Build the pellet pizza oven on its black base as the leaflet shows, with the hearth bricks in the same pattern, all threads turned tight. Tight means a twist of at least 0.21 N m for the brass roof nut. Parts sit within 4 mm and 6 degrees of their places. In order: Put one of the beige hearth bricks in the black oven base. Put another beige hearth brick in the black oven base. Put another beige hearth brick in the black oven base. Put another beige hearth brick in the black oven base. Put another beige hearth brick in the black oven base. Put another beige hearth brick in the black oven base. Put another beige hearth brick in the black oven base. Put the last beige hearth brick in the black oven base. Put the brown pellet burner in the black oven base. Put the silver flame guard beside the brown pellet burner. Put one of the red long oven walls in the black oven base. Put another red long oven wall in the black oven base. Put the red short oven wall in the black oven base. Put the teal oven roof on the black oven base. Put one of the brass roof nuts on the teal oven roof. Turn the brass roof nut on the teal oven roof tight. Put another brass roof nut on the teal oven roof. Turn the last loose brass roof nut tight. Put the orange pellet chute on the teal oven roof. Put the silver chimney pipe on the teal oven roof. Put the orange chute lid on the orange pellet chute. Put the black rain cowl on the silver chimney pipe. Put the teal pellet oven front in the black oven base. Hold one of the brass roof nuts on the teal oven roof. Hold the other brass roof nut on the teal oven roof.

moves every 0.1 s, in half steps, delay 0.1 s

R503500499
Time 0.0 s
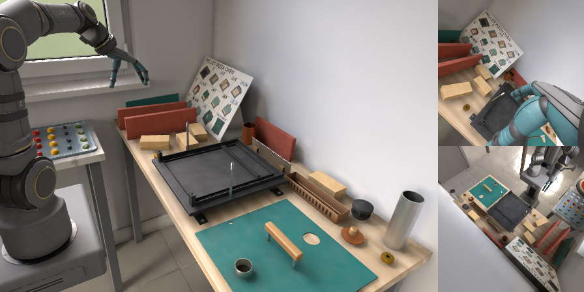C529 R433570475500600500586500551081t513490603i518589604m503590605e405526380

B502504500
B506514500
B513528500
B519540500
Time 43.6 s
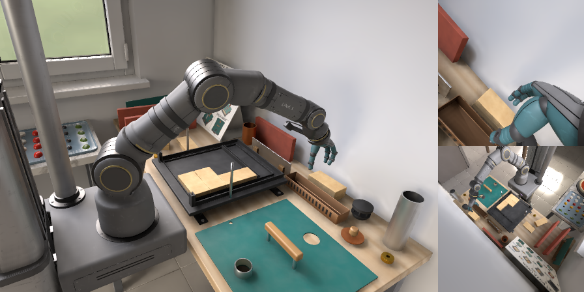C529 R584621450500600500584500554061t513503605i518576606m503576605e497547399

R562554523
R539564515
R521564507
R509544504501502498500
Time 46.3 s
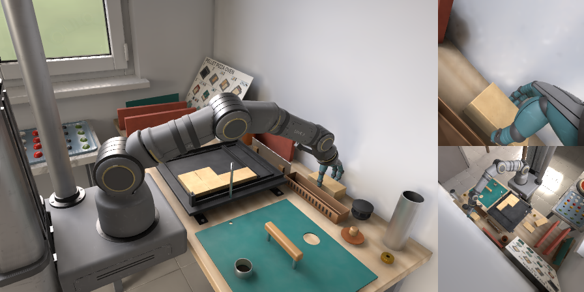C529 R594641455500600500585500553053t513505605i518571606m503571605e508566406

Rt502525497i499485498m500491498
hold
Rt501524496i500484498m500490498
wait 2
R500478500
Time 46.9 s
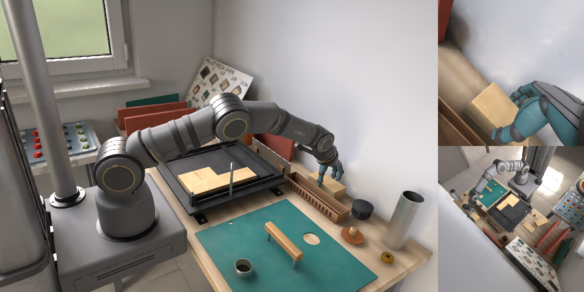C529 R594641455500600500585500553051t513507604i518570605m503570605e508566406

R498456499500496500500
R484432502499482502500
R463420503497466503500
R431426508496450505500
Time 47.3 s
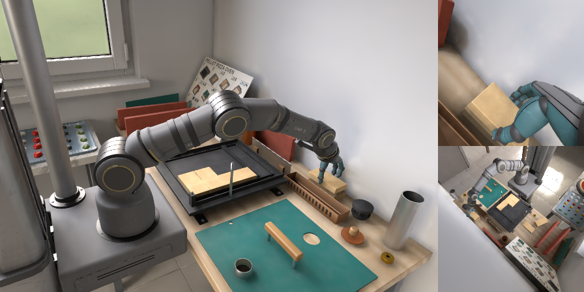C529 R594636455499600500584501554051t513507604i518570605m503570605e507564405

R404440514493440506500
R383462518492434507500
R371478519492432507500
R367488519492432507500
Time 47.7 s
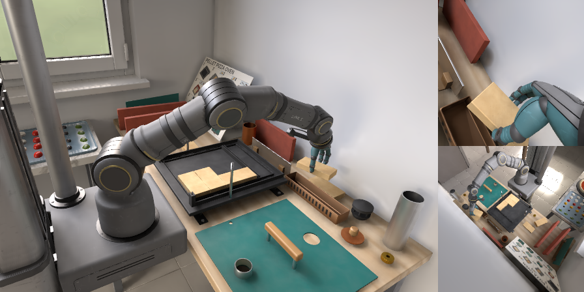C529 R581627456497600496565505576051t513507604i518570605m503570605e503555398

R364494520491430505500
R364496520491430505500
R364498520489430504500
R362498519489430504500
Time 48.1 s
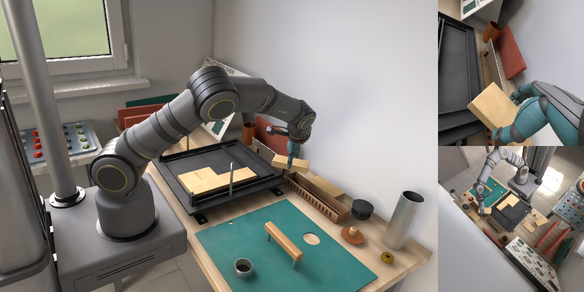C529 R561625459498599490533510594051t513507604i518570605m503570605e499548392

R362498519490432502500
R362498519490432502500
R362500519491432500500
R367502519491432500500e481484498
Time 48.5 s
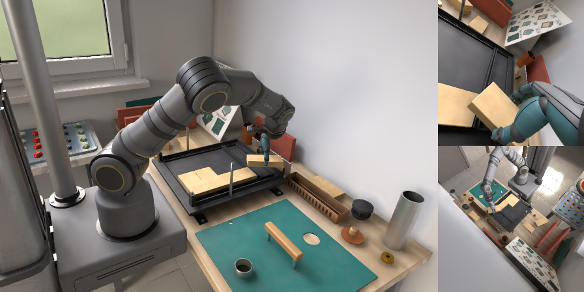C529 R539625462501599484496516599051t513507604i518570605m503570605e494543390

R374504518492436499500e486486502
R391510513492444499500
R413514509492454499500
R445512506496470500500
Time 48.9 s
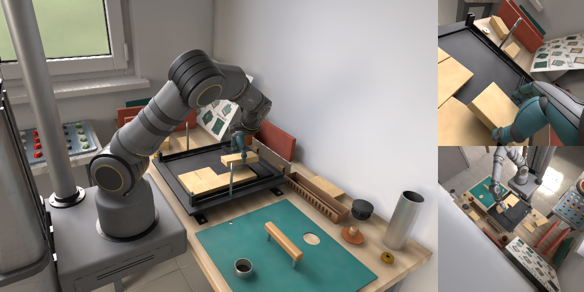C529 R517626465509598481460521589051t513507604i518570605m503570605e491540391

hold
R488502501500494500500
hold
hold
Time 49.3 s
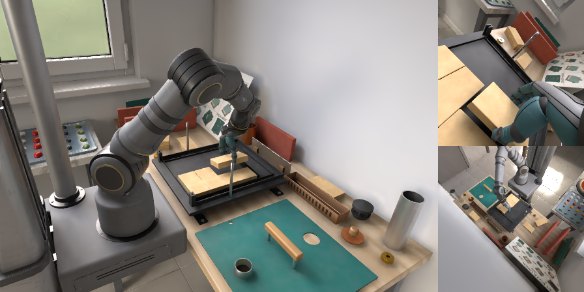C529 R512628465511597481451523584051t513507604i518570605m503570605e491540391

hold
R502500501499498502500
R501504503
R501510503
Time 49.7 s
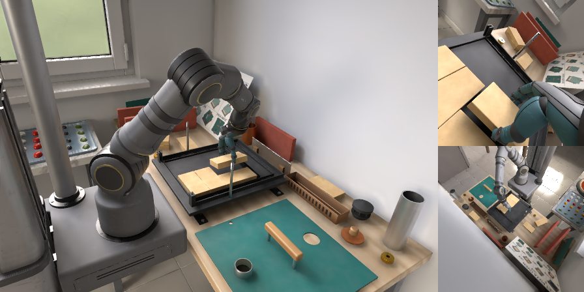C529 R512628465511597480451523584051t513507604i518570605m503570605e491541391

R499512502
R498510499
R495506498
R495508496t500524497m501491499
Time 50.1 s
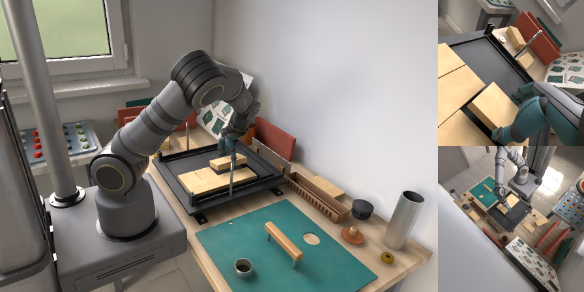C529 R512630466511597480450523584051t513507604i518570605m503570605e493542392

R497512497
R499516497
R501518498
R502514496
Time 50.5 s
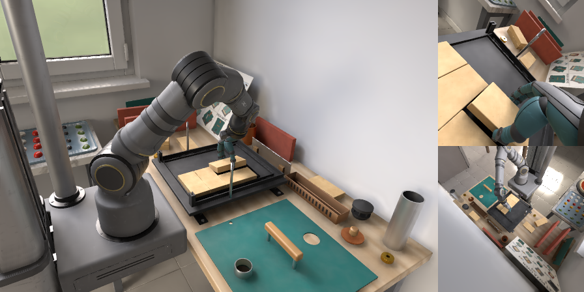C529 R511633465511597480450523584051t511507604i518570605m504571605e493542392

R504508495
R505504494
R504504495
hold
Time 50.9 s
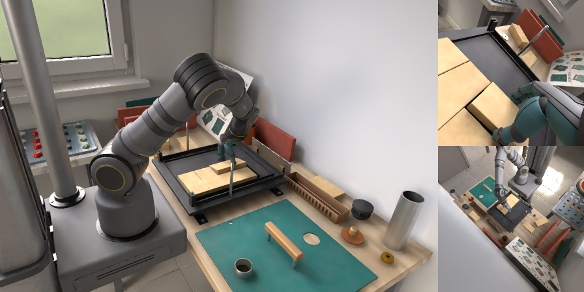C529 R512634465511597480450523584051t511507605i518570605m504571605e494543392

hold
R501498498t503524496i499485498m500490498
hold
hold
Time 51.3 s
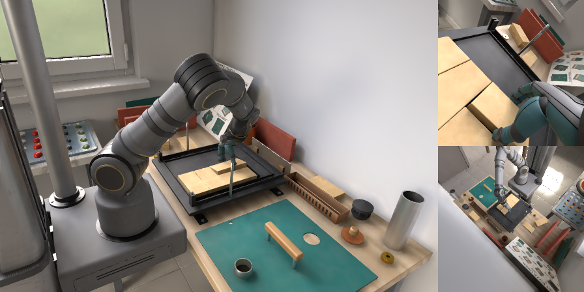C529 R512634464511597480450523584051t512507604i518570605m504571605e494543392

hold
R500500500t501518498i499488499m500493499
Rt500506500i500496500m500497500
Rt500499500i500501500m500501500
Rt500499500i500502500m500502500
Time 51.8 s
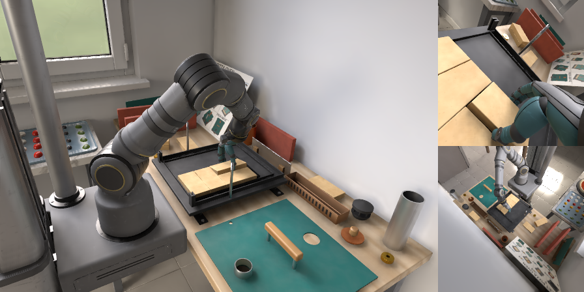C529 R512635464511597480450523584053t512505604i518570605m504571605e494543392

Rt500499500i500502500m500502500
Rt500499500i500503500m500503500
Rt500498500i500504500m500503500
Ri500503500
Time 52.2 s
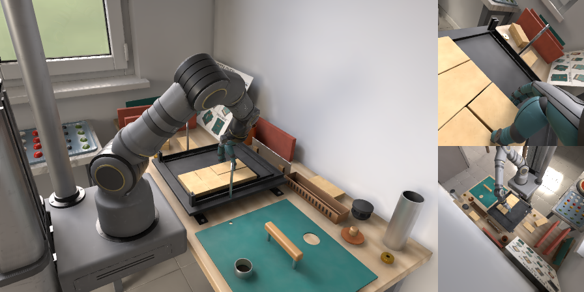C529 R512635464511597480450523584057t512504604i518573605m504574605e494543392

R501496498
R501480498
R505464498500502500500
R530458496502516501500t500501500
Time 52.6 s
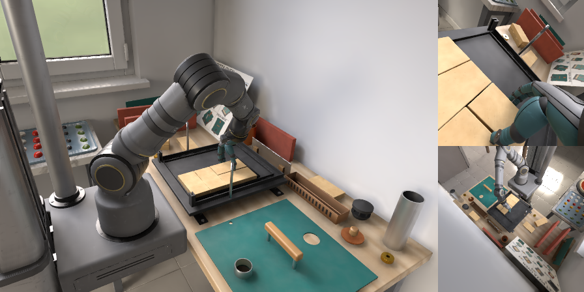C529 R512634464511597480450523584060t512503604i518575605m504575605e494543392

R562462493504532502500t501500500m500501500
R595474488507550503500t501500500
R619484483509560504500
R633492483510566502500
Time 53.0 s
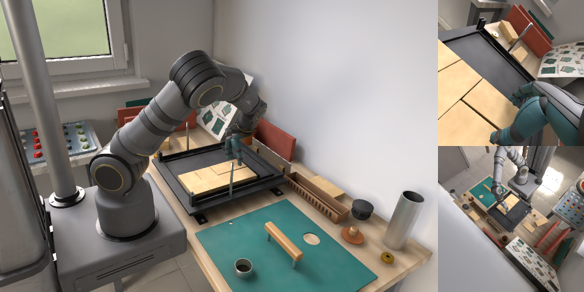C529 R521628463507598481465520592060t513503604i518575605m504576605e493542390

R638496481510568502500
R638498481509568500500t499500500
R638498481510568498500
R638500481510568498500
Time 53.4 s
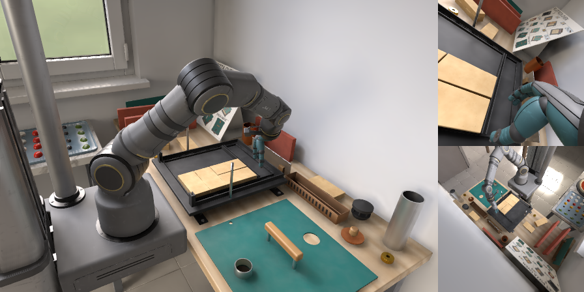C529 R542627461499599485501515599060t513503604i518575605m504576605e497546390

R638500481511570496500
R638500481511570496500
R638500481510570493500
R638502481508570493500
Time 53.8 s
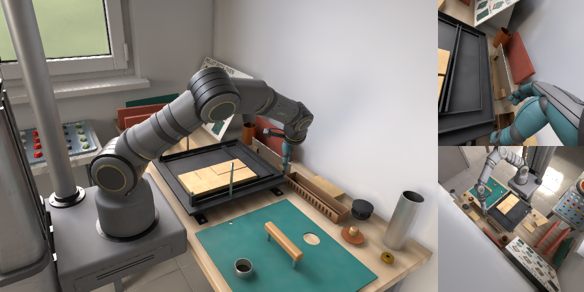C529 R561627459495599491533510594060t512503604i518575605m504576605e500550392

R635510482508568493500
R626524484509566491500
R612538484507562490500
R584550489506554492500
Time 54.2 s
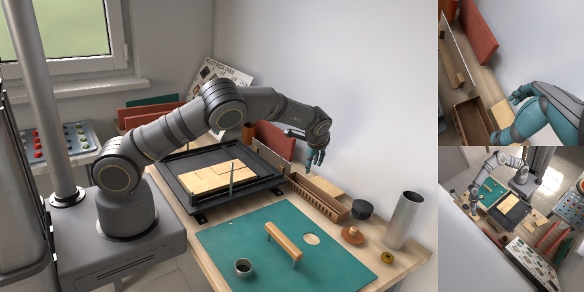C529 R585629456496600497569504573060t512503604i518575605m504576605e506559400

R555554494503544493500
R529542498502530495500
R513524499
hold
